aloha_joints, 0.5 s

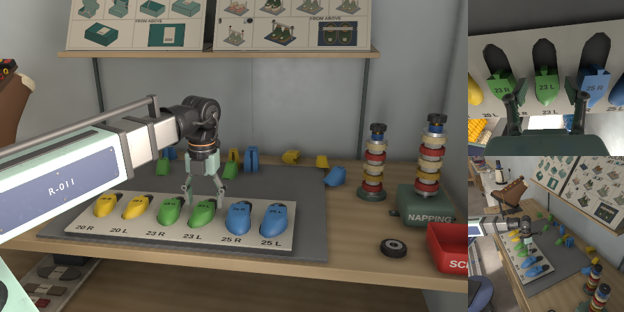R joints -8 94 50 47 0 -94 -25, 598 80 55, 0 1 -100, 55 -84 -1, 68. Torso joints 531. Base. Camera 38 -641 532, 63 68 -37, 73 -68 -2
[-0.142, 1.645, 0.050, 0.047, 0.007, -1.649, -0.436, 0.71, 0.531, 0.000, 0.000, 0.000]

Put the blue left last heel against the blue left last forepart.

[-0.244, 1.677, 0.108, 0.105, 0.006, -1.677, 0.368, 0.68, 0.531, 0.000, 0.000, 0.000]
